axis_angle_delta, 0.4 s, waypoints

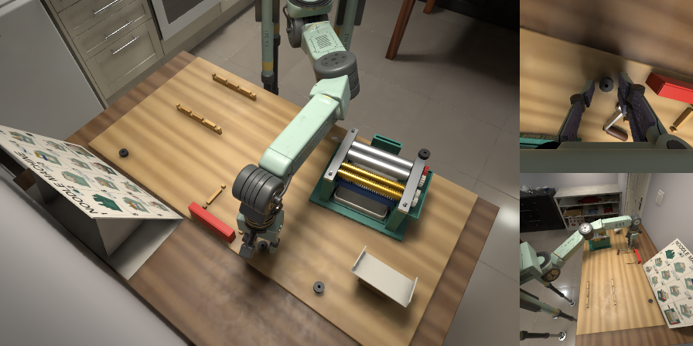R 897 -66 43, 0 0 -100, -26 -97 0, 39. Base. Camera 1196 -11 795, -54 -9 -83, -12 99 -3

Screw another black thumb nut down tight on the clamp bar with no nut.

position: 0.0 0.0 -0.7; rotation: -0.93 0.19 -0.32 0.1
base: 0.0 0.0 0.0
